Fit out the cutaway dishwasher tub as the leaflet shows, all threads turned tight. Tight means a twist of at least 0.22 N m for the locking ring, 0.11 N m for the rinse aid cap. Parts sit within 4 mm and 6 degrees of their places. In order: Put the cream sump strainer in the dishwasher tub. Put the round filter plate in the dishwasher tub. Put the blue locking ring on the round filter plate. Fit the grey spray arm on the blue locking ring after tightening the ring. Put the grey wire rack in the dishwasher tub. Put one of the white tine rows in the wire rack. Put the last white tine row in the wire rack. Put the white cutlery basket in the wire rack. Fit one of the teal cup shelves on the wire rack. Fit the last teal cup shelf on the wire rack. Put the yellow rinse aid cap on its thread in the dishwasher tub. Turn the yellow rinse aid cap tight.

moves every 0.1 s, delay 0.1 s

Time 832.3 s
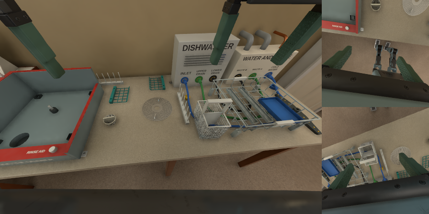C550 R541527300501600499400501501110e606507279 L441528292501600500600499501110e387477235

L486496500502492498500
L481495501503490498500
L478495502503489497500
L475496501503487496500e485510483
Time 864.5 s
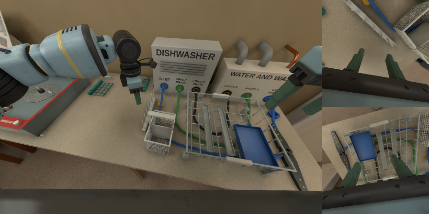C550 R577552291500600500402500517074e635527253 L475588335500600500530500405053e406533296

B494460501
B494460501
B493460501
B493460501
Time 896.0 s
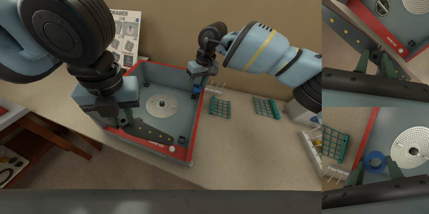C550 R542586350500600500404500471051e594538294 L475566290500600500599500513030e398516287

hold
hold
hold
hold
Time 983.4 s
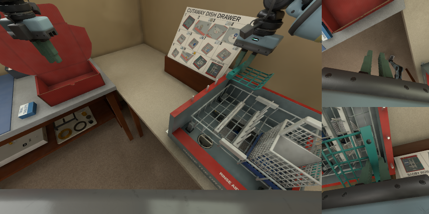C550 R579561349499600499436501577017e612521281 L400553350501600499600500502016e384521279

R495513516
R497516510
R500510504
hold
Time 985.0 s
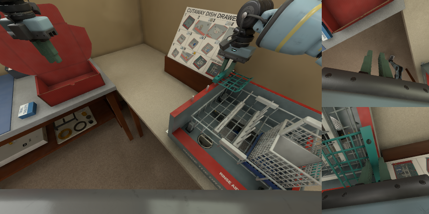C550 R574574359500600497436502577017e601527289 L400553350500600499600500502016e384521279

hold
R500505500
R500511500
R500513500
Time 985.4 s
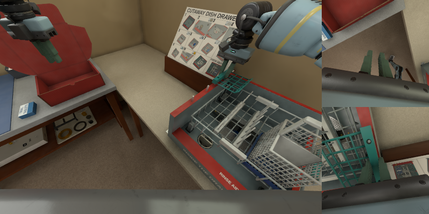C550 R574575359500600497436502577017e601527289 L400553350501600499600499502016e384521279

R500511500
R500506499
R500502499
hold
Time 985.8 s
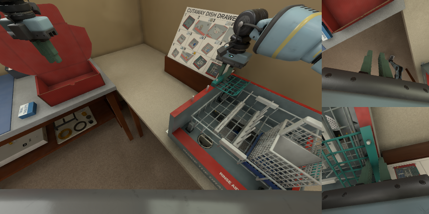C550 R574579359500600497436502577017e602529289 L400553350501600499600499502016e384521279

R500502500
hold
R500502500500500500513
hold
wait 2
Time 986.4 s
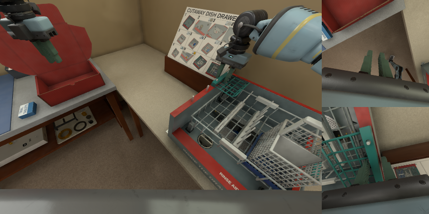C550 R574580359500600497436502577030e602530289 L400553350501600499600500502016e384521279

R500497500
R500487500
R502476499
R511469493500499500500
R522470486500497500504
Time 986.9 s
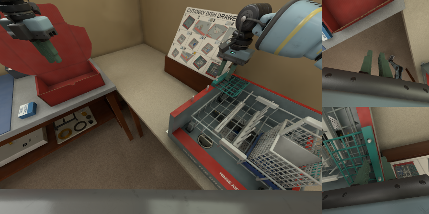C550 R575575359500600497436502577030e602527289 L400553350501600499600500502016e384521279

R537482477500495500500
R548496469500494500504e543498468
R553503467501493500500
R553505467501493500500
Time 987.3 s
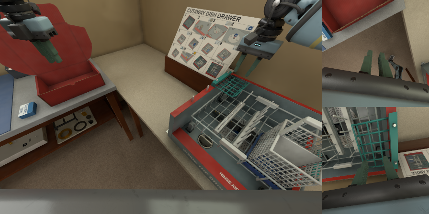C550 R589567350500600498431502572036e615524279 L400553350501600499600499502016e384521279

R553506467500493500500
R552506467500493500505
R549507469500494500500
R545508472500494500500
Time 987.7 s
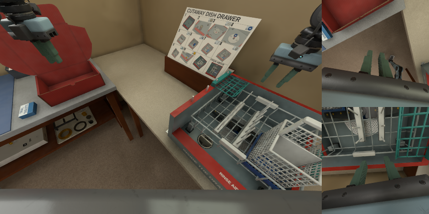C550 R610569337500600499424501565041e631528262 L400553351501600499600499502016e384521279

R535507478500495499500
R524505485500497499500
R511502493
hold
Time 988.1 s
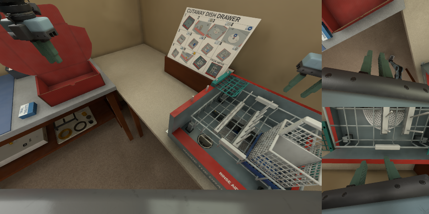C550 R627572326500600500419501559041e638532251 L400553351501600499600499502016e384521279

R500500501500500500500
hold
R500500500 B500500499
B497497490
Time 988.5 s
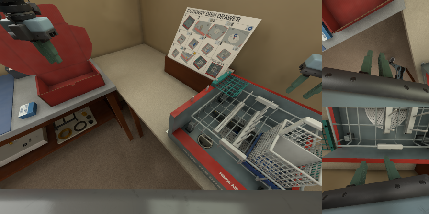C550 R629572325500600500419500558041e639533250 L400553351501600499600500502016e384521279

B492493473
B488490455
B484487444
B483486441
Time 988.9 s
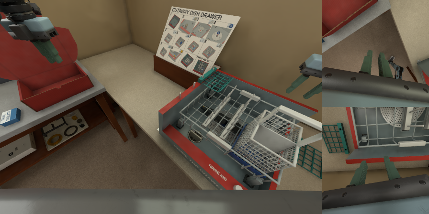C550 R629572324501600500419501558041e637533254 L400553351501600499600499502016e382521277

B485488445
B488491456
B493494474
hold
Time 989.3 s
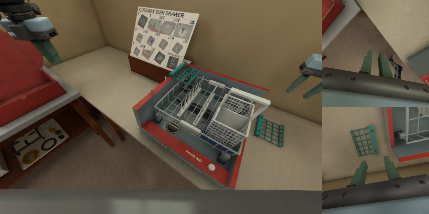C550 R629572325500600500419500558041e638533252 L400553350500600499600500502016e383521279

hold
hold
hold
hold
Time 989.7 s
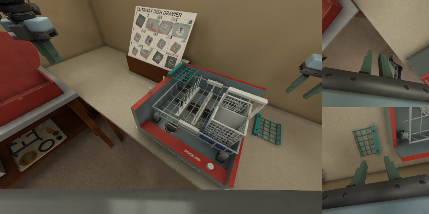C550 R629572324500600500419501558041e639533250 L400553350501600499600499502016e384521279

hold
hold
hold
R499509500
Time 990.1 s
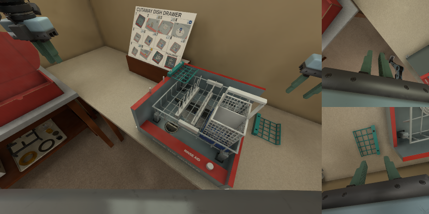C550 R629572324500600500419501558041e639533250 L400553351501600499600499502016e384521279

R499520500
R499532499
R498540499500501500500
R497544499
